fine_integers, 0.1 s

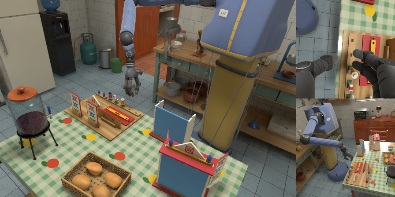R 643 -303 141, 9 31 -95, 96 24 17, 32, tips 0 -28 176, 15 26 178, -15 27 178. Base. Camera 1374 648 880, -57 -62 -55, -76 65 6
64298,-30347,14096,-18096,-23814,-4671,3213,0,-2810,17634,1517,2628,17789,-1517,2677,17787,0,0,0

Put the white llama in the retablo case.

67624,-35657,14236,-17876,-23368,-4728,3233,0,-2757,17628,1517,2640,17783,-1517,2688,17781,-1,2,2
